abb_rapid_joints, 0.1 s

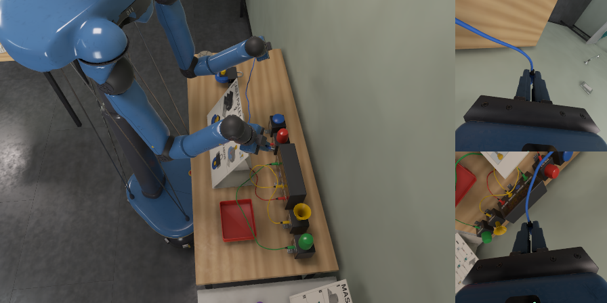R joints 0 11 126 21 -106 21, 529 -135 370, 46 35 -82, 5 91 42, 10. L joints 1 3 124 -50 -109 -2, 431 386 347, 9 73 -68, -45 64 63, 10. Torso joints 832. Base. Camera 561 -805 1379, -13 52 -85, 97 24 0
T_ROB_R: MoveAbsJ [-0.3,10.5,126.3,21.4,-106.4,20.8], vmax, fine, tool0;
T_ROB_R: g_MoveTo 10.0;
T_ROB_L: MoveAbsJ [1.2,3.0,124.3,-50.3,-109.0,-2.2], vmax, fine, tool0;
T_ROB_L: g_MoveTo 10.0;
Set_torso [832.4];
Set_base [0.0,0.0,0.0];

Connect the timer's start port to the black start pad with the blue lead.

T_ROB_R: MoveAbsJ [1.0,11.4,119.3,24.3,-104.7,14.3], vmax, fine, tool0;
T_ROB_R: g_MoveTo 0.5;
T_ROB_L: MoveAbsJ [7.0,4.8,124.1,-29.0,-107.1,1.5], vmax, fine, tool0;
T_ROB_L: g_MoveTo 0.4;
Set_base [-0.1,0.0,0.0];
